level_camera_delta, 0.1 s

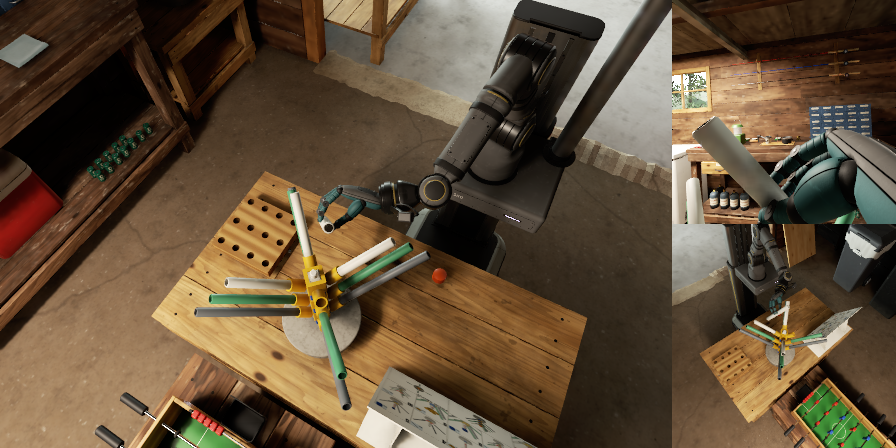R -41 733 430, -71 51 -49, -69 -37 62, 15, tips 10 24 107, 19 50 105, 2 53 107. Base. Camera 1918, -3 87 50, 100 3 0

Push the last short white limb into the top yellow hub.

R508501435510494500485t502526492i498486494m501490497 B500500500
